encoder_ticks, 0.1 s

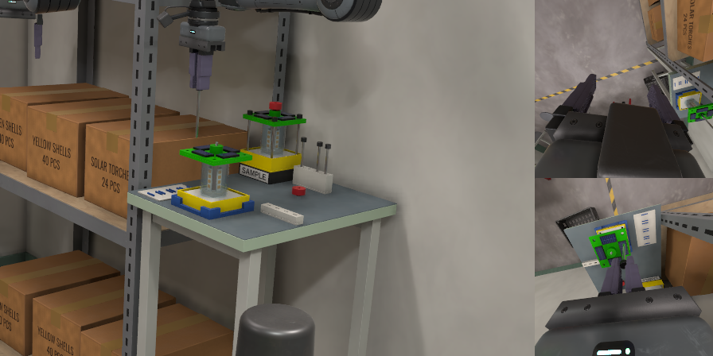R joints -24 14 -29 121 -17 -93 110, 223 -104 1046, 1 -1 -100, 88 48 0, 12. L joints -3 -9 18 107 -34 -103 15, 392 279 1072, 0 0 -100, 0 -100 0, 94. Torso joints 736. Base. Camera -1610 219 1339, 93 -25 -25, -24 -97 8
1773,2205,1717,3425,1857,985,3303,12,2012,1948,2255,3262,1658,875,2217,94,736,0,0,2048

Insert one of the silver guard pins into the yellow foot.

1800,2226,1658,3384,1857,1016,3336,0,2012,1948,2255,3262,1658,875,2216,94,736,0,0,2048
